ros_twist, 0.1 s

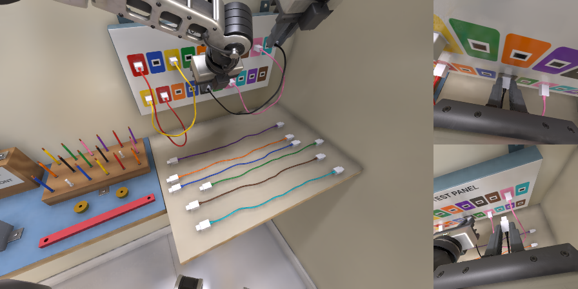R 574 -55 289, 54 30 -79, 50 -87 0, 15. L 567 107 171, 56 35 -75, 54 -84 0, 15. Base. Head 9 46. Camera 119 11 396, 69 11 -71, 15 -99 0

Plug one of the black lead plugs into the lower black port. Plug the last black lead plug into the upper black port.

right_twist: {linear: {x: 0.000, y: 0.000, z: 0.000}, angular: {x: 0.00, y: 0.00, z: 0.00}}
right_gripper: {position: 0.000}
left_twist: {linear: {x: -0.005, y: -0.006, z: 0.000}, angular: {x: 0.00, y: 0.00, z: 0.00}}
left_gripper: {position: 0.000}
cmd_vel: {linear: {x: 0.000, y: 0.000}, angular: {z: 0.00}}
head: {pan: 0.00, tilt: 0.00}
